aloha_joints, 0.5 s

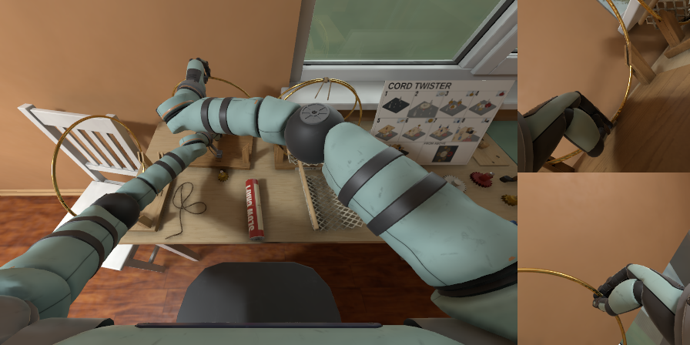R joints 100 -5 -87 47 32 -94 132, 652 158 1064, 79 -10 -60, 60 -8 80, 0, tips 13 33 104, 18 43 105, 4 43 105. L joints 47 26 -39 57 12 -15 43, 699 156 792, 51 -16 -85, -81 26 -53, 0, tips 18 -37 68, 14 -42 105, 5 -37 63. Torso joints 245. Base. Head 0 50. Camera 133 2 1357, 54 0 -84, 0 -100 0
[0.821, 0.458, -0.675, 0.996, 0.201, -0.266, 0.757, 0.00, 0.018, -0.037, 0.068, 0.014, -0.042, 0.105, 0.005, -0.037, 0.063, 1.751, -0.082, -1.515, 0.823, 0.563, -1.640, 2.296, 0.00, 0.013, 0.033, 0.104, 0.018, 0.043, 0.105, 0.004, 0.043, 0.105, 0.245, 0.000, 0.000, 0.000, 0.000, 0.873]

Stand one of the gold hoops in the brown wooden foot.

[0.823, 0.455, -0.676, 0.988, 0.200, -0.262, 0.756, 0.00, 0.018, -0.038, 0.068, 0.014, -0.042, 0.105, 0.005, -0.036, 0.063, 1.754, -0.038, -1.447, 0.974, 0.598, -1.784, 2.308, 0.33, 0.013, 0.020, 0.105, 0.018, 0.059, 0.105, 0.003, 0.059, 0.105, 0.245, 0.000, 0.000, 0.000, 0.000, 0.873]
